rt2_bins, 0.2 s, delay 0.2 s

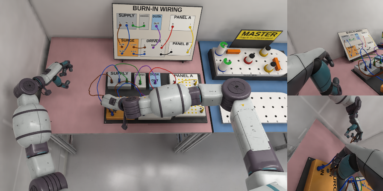R 674 157 87, 31 -14 -94, 60 80 8, 1, tips 22 46 154, 34 67 155, 10 69 155. L 860 344 150, 8 -53 -85, -86 40 -32, 27, tips 24 -25 133, 25 -92 136, 9 -54 93. Base. Camera 216 198 1201, 38 -18 -91, -28 -96 7

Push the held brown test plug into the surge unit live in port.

0 128 128 124 128 128 128 255 128 128 128 128 128 128 128 128 128 128 128 128 128 128 128 196 128 128 128 128 128 128 128 128 128 128 128 128
